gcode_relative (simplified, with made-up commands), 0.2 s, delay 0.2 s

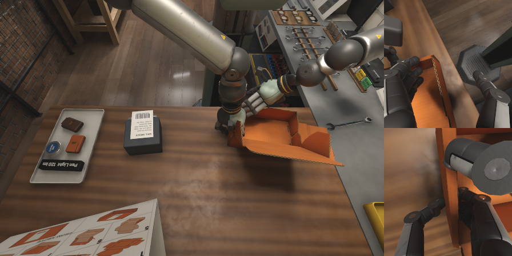R 487 -97 24, 5 16 -99, 23 96 17, 3, tips 0 -12 142, 23 9 144, 0 9 145, -23 9 144. L 375 -27 69, -24 -56 -80, -84 53 -12, 100, tips 0 60 145, 23 -61 145, 0 -58 147, -23 -58 147. Base. Camera 814 -270 612, -52 4 -86, 6 100 2

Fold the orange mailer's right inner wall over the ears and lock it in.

T1 G91 G1 X0.0 Y0.0 Z0.0 A0.0 B0.0 C0.0 S0.0
T2 G91 G1 X0.5 Y0.2 Z0.0 A0.0 B0.0 C0.0 S100.0
T2 M100 (index) 0.0 1.5 1.1
